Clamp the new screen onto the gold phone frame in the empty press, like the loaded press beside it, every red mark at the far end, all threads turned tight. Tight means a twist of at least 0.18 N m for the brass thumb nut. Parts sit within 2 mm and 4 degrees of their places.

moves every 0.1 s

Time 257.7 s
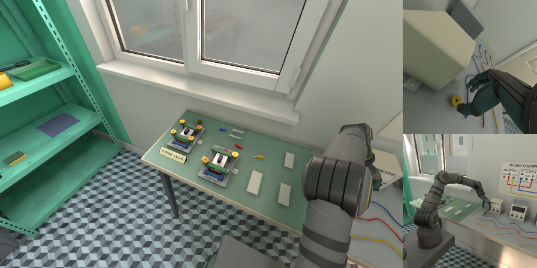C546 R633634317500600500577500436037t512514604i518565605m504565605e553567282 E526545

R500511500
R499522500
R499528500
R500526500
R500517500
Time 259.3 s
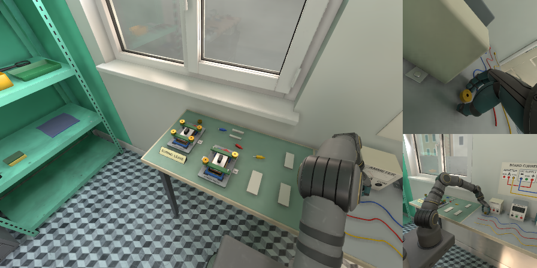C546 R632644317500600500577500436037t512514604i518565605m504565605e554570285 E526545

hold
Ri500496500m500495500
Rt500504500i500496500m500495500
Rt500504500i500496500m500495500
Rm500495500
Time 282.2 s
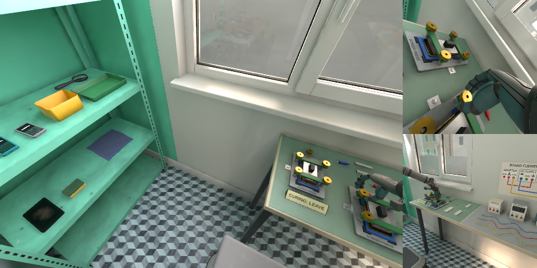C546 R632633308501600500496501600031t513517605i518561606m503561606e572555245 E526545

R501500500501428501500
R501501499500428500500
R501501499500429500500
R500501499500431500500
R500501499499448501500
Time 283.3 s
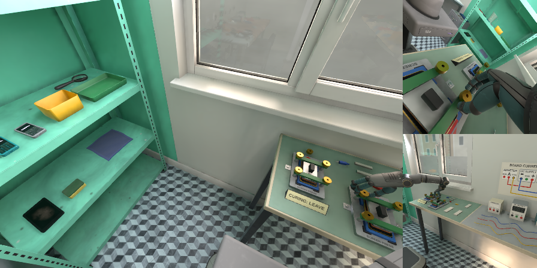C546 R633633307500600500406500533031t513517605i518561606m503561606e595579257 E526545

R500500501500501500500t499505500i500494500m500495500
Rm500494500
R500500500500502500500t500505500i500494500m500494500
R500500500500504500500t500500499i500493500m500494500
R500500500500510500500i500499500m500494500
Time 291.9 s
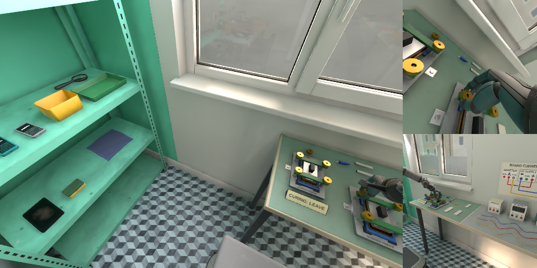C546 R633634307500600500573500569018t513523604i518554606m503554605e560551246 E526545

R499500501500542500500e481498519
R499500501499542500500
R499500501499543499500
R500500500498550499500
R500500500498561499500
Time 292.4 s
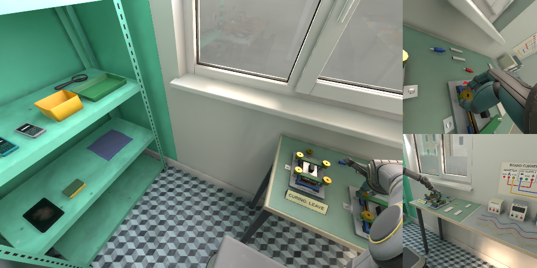C546 R633634307499600501599501511018t513524604i519554606m503554605e554551254 E526545

R500499500498570499500
R500499501498574499500
R499499501498575499500
R499499501498576500500
R499499501499576500500
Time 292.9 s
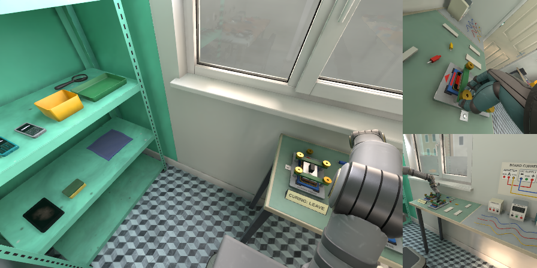C546 R633634307500600501558500419018t513523604i518554606m503553605e559562274 E526545

R499500501499575501500
R498500501500557501500
R498500501499534501500
hold
R499499501
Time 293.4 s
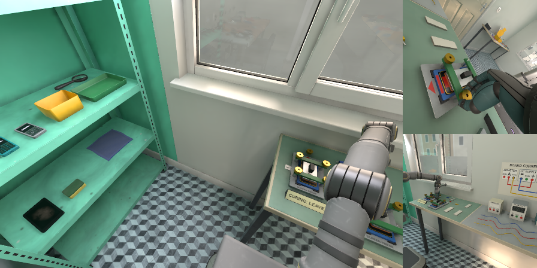C546 R633634307500600500499500400018t514523604i519554606m503553605e570577284 E526545

Rt501516496m500496499
hold
R499499501500498500500t500511497i499490497m500497499
R499499501500495500500t500503499i500498499m500499499
R499499501501489500500t500499500i500501500m500501500
R500499501501478500500t500498500i500501500m500501500
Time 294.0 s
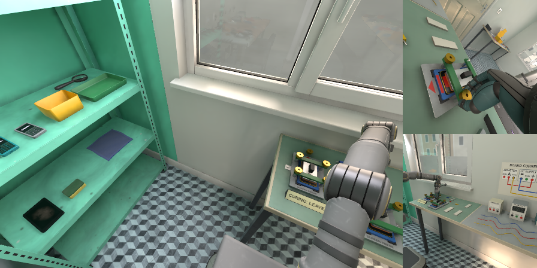C546 R633634307500600500503500400020t514522604i519556606m503554605e569576283 E526545

R500499501500465500500t500498500i500501500m500502500
R500499500500450500500t500497500i500502500m500503500
R500500500500439499500t500496500i500505500m500507500
R500500500500432500500t499498500i499505499
R499500501500429499500i499503499
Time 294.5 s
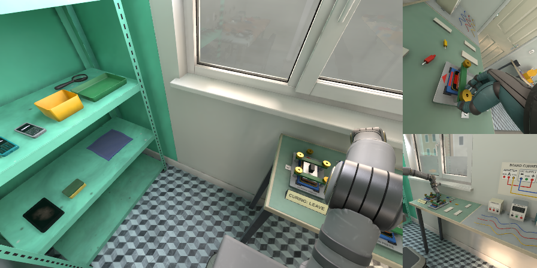C546 R633634307500600501565500424030t514518604i519561606m503560605e559562275 E526545

R499500501500429500500m500501500
R499500501500430499500
R499500500500432500500i500499500
R499500500500435500500
R500500500501441500500
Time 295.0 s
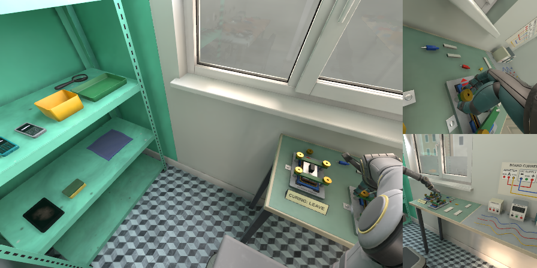C546 R632634307499600499599501514030t513518604i518561605m503561605e554551256 E526545

R502499500501448499500e513496471
R503499500501454499500
R503498500501456499500e522502477
R502498500501455500500
R502498501501454500500
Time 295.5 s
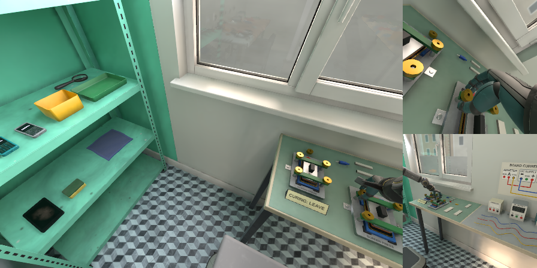C546 R632634307500600499567501574030t513518604i518561605m503561605e561551246 E526545

R501498502501448500500
R501499502501440500500
R501499501501434501500
R501499500501430501500
R501500499501429501500
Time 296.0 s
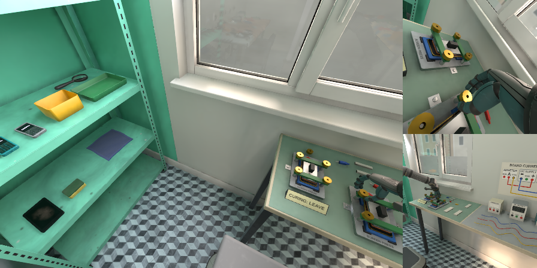C546 R632633308500600499490501599030t513518604i518561605m503561605e577558242 E526545

R501501499501430500500
R501501499500446500500
R501501498500468500500
R500500499
hold
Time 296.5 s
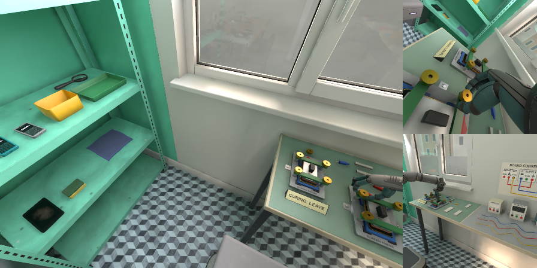C546 R633634307501600500429500571030t513518604i518561605m503561605e591571246 E526545

hold
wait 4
R499500501
hold
hold
hold
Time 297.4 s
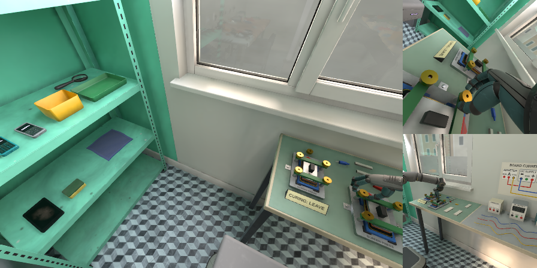C546 R632634307500600500429500570030t513518604i518561605m503561605e591571246 E526545

Rm500499500
Rt500505500i500496500m500495500
hold
Ri500496500m500495500
Rt499499500i500496500m500495500
Ri500496500m500495500
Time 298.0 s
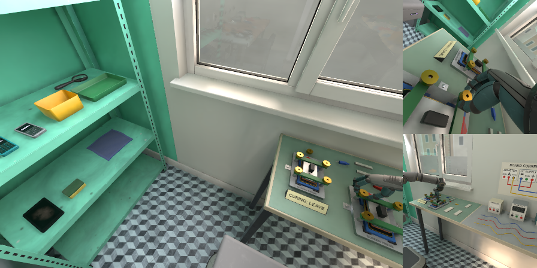C546 R632634307500600500429500570023t513520605i518555605m503554606e591571246 E526545

Ri500496500m500495500
Ri500498500m501499500
Rt501510498i500497499m501498499
Rt502520495i499491497m501495497
Rt503528490i499485494m500491496
R500499500500509500500t502526491m500491496
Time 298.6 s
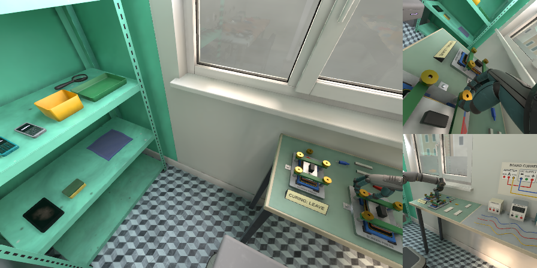C546 R632634307500600500429500571018t514522604i518553605m503553605e591571246 E526545

R500499500500523501500t501519494i499488496m500492497
R500499501500540500500
R500499501500553500500
R500499501500560500500
R500499500500564500500t501520494
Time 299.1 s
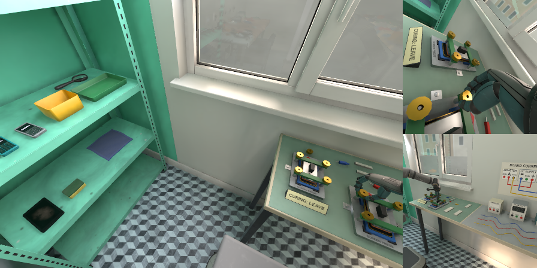C546 R632634308500600500484500599018t513521604i517553605m503553605e581560242 E526545

R500499500500565500500t502523493i500487496m501491497
R500500499500565500500t503525491i500486495m501490496
R500500499500559500500t504526490i500484494m501489495
R500500499500551500500
R500500500500545500500m500487494
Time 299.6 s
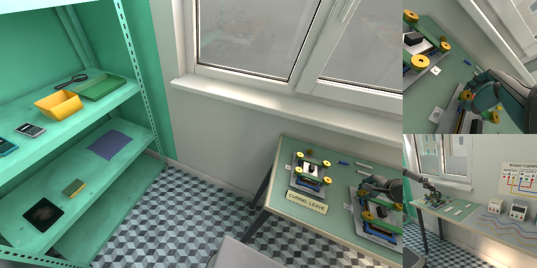C546 R633634307499600500564501577017t511524604i520553605m504554606e563551244 E526545

R499500500500542500500t505524491
R499499501500542500500
R499499500500542500500e484500520
R499499500499546499500t507523491
R500499500498553499500
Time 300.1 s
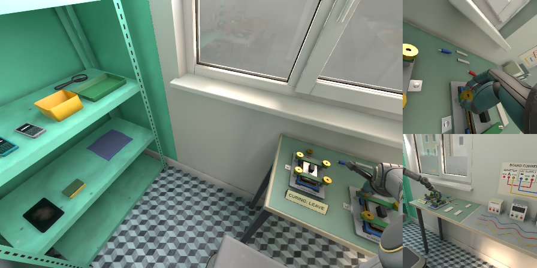C546 R632634307498600501597501526016t511524604i520553605m502554606e555551251 E526545

R500499500498557499500i497483493
R500499500498554499500
R499499500498549499500
R499499500498546499500
R499499501498545500500
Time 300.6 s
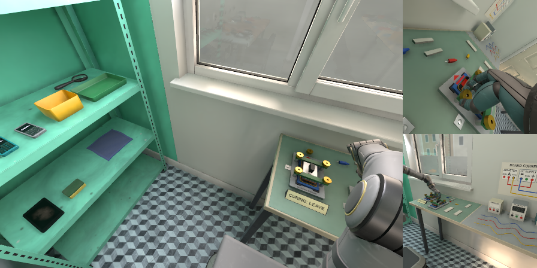C546 R633634307500600501589501454016t513524604i520554605m502553605e556555264 E526545

R499499501499544500500
R499499501499544500500
R499499500499544500500
R499499500499544501500
R498499500499544501500
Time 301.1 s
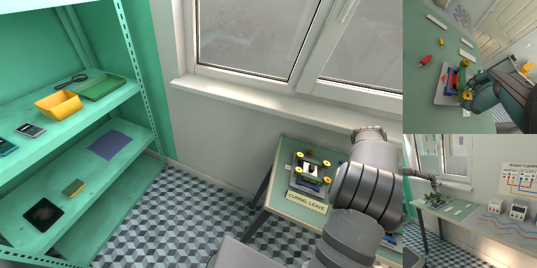C546 R633634307500600501545501411016t511524604i521553605m502553606e562565276 E526545

R498499500499537501500t508523491i496482492
hold
R497499501499511501500
Rt511524491i498483493
R496499501
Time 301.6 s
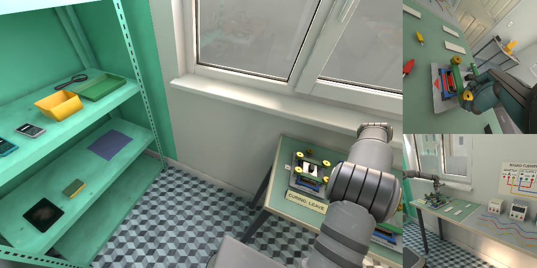C546 R633634307501600501520501402017t510523604i518553605m502554606e567572281 E526545

hold
R496499501499500501500t508519494i499487495m501490496
R496499501499497501500t502507499i500496499m501497499
R497499501499493501500t499500500i500501500m500501500
R497499501499482500500t499499500m500501500
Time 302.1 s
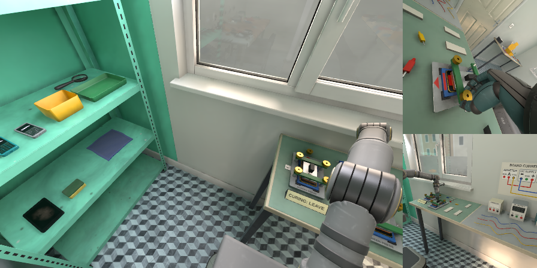C546 R633634307500600501524501403020t510522604i519555605m503555606e566571281 E526545

R498500501499469500500t500498500i499501500m499501500
R498499501499453500500t500497500i499501500m500502500
R499500501499440500500t500495500i499504500m500507500
R499499501499431500500t501496500i500505499m501506499
R499500501499432500500t502498500i500505499m501504499
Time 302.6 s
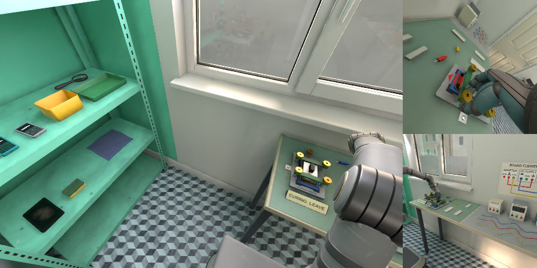C546 R633634307500600500583500444030t510518604i518560605m503561606e558559271 E526545

R498500500500451500500i500502500
R499500500500473500500t502500500
hold
Ri500499500m500499500
hold
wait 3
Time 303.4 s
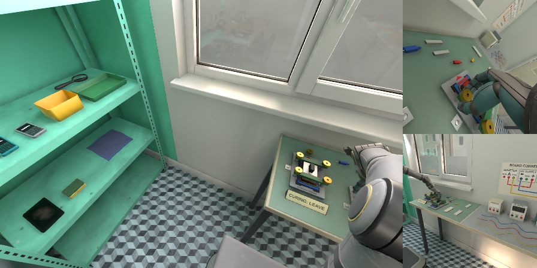C546 R633634307500600500597500475031t512517604i518561605m503561605e555554262 E526545

R501500500
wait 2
R502500500t500504500i500496500m500495500
hold
R502500500i500496500m500495500
Rt500503500i500496500m500495500
Rt500503500i500495500m500495500
Rt500498500i500497500m501500500
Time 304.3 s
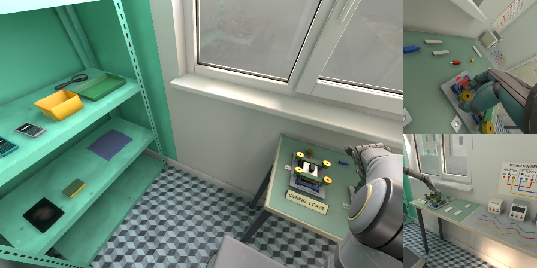C546 R633634307500600500597500475021t513521604i518555606m503554606e555554262 E526545

Rt501510498i500494498m500497498
Rt502521493i499487495m500494497
Rt503526491i499485494m500492496
Rt502520494i499488496m500494498
Rt503520494i500487496m501492498
R501499500500502500500t503523492i499485495m501491497
R501499500500511500500t503520493i499487495m501492497
R501500500500522500500i499487496
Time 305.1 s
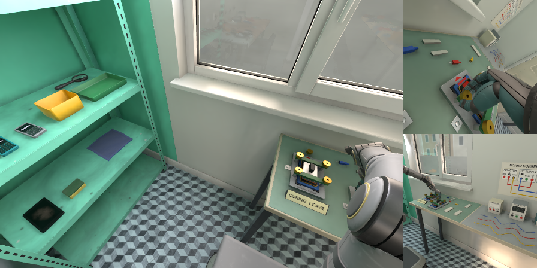C546 R633634307500600500595500469018t512523604i517554605m504554605e556554263 E526545

R501500500500530500500t504523492i499485495m500491497
R500500500500534500500t505522493i499487496m500492497e510515522
R500500499500535500500t504521493i499489496
R500500499500535500500t505523492i499487496m500490496
R500500499500535500500t506526490i499485494m500489495
